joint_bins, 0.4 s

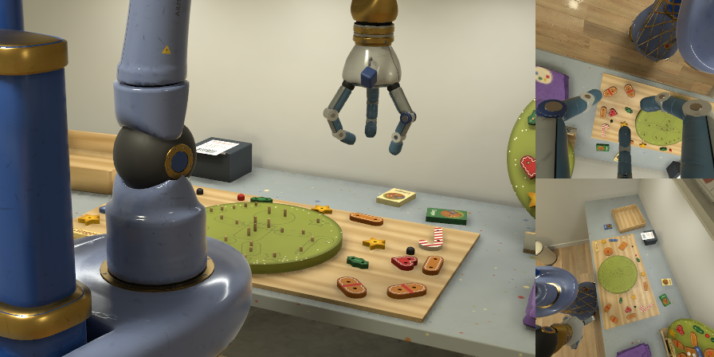R joints 6 -1 -19 116 -1 64 -114, 369 -144 303, 1 -1 -100, 0 100 -1, 55, tips 0 -44 146, 27 16 134, -27 16 134. Torso joints 540. Base. Camera -729 -842 650, 74 60 -30, 64 -77 2

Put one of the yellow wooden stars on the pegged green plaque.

128 127 128 128 128 128 127 65 128 137 124 124 126 126 132 126 126 128 176 184 166
